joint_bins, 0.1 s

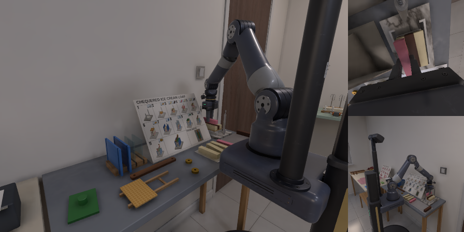R joints 20 45 85 0 51 -25, 504 -162 97, -1 0 -100, 10 -100 0, 23. Torso joints 526. Base. Camera -186 622 385, 78 -57 -25, -59 -81 0

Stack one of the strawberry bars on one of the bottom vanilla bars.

128 128 128 128 128 128 50 128 128 128 128
